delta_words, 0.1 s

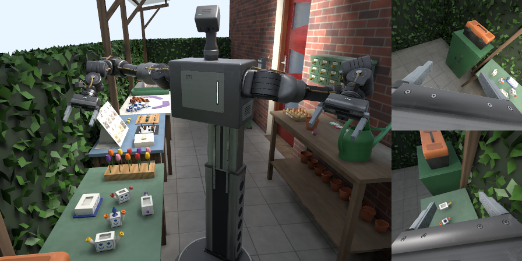R -511 340 1042, -16 66 -74, -98 -18 5, 102. L 401 272 715, -63 54 -56, -71 -10 69, 110. Base. Camera 890, -1 35 94, 100 2 0

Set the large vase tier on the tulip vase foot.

R right 14 down 55 away 18 tipaway 1 ccw 3 tipright 1 close 14 L away 1 tipaway 0 B500500500
